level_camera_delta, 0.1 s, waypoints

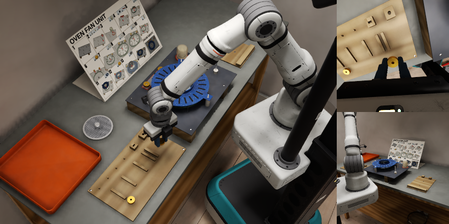R -25 1062 698, 0 100 -1, 77 0 64, 24. Base. Camera 1170, 0 79 61, 100 0 0

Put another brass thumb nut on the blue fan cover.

R513476565501472500489 B500500500
